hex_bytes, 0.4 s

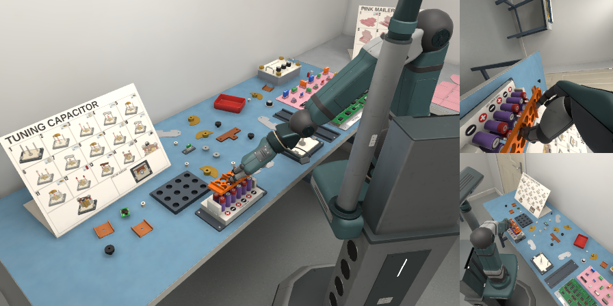R 45 676 790, -46 80 38, -69 -5 -73, 29, tips 15 17 124, 15 77 126, 6 45 63. Base. Camera 797, 2 60 80, 100 -3 0

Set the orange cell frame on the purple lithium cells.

8838198A3800800800DB6800800800800800800800800800805800801
